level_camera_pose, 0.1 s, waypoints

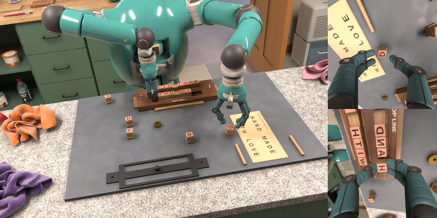R -103 671 1019, -1 99 13, 12 13 -98, 18, tips 0 -18 145, 12 16 146, -12 17 146. L 160 676 819, 0 100 0, -95 0 31, 31, tips 0 25 145, 12 -24 147, -12 -23 147. Base. Camera 1605, -5 60 80, 100 9 0
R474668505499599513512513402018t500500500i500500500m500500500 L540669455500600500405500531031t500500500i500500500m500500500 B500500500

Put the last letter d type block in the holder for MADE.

R474668505502599515510514402003t500507498i500494498m500495499 Lm500501500 B500500499
